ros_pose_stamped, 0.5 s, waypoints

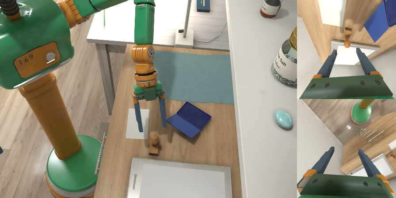R 346 -252 272, 0 0 -100, 0 100 0, 80. L 452 181 114, 51 -25 -83, 42 91 -1, 64. Camera 806 -127 892, -46 38 -81, 63 78 1
right_pose: {position: {x: 0.3462, y: -0.2523, z: 0.2720}, orientation: {x: 0.000, y: -1.000, z: 0.000, w: 0.001}}
right_gripper: {position: 0.0800}
left_pose: {position: {x: 0.4522, y: 0.1814, z: 0.1142}, orientation: {x: 0.204, y: 0.934, z: -0.069, w: 0.286}}
left_gripper: {position: 0.0640}

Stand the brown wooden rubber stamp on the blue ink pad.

right_pose: {position: {x: 0.3466, y: -0.2524, z: 0.2719}, orientation: {x: 0.000, y: -1.000, z: 0.000, w: 0.001}}
left_pose: {position: {x: 0.4803, y: 0.1730, z: 0.0518}, orientation: {x: 0.209, y: 0.932, z: -0.069, w: 0.288}}
left_gripper: {position: 0.0490}
